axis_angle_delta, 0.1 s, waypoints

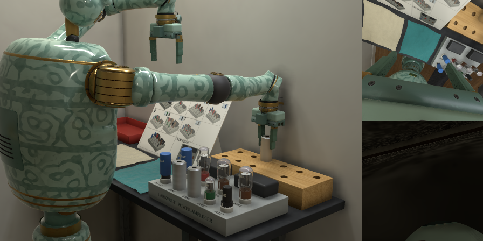R 664 -245 128, 0 0 -100, 0 -100 0, 40. L 443 34 414, 0 0 -100, 14 -99 0, 110. Base. Camera -620 -1363 624, 61 76 -24, 78 -63 0

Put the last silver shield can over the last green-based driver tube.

right position: -0.1 -0.1 0.0; rotation: 0.08 -0.78 0.62 0.5; gripper: 3.2
left position: -0.1 -0.1 0.0; rotation: 0.59 0.80 -0.15 0.2
base: 0.0 0.0 0.0
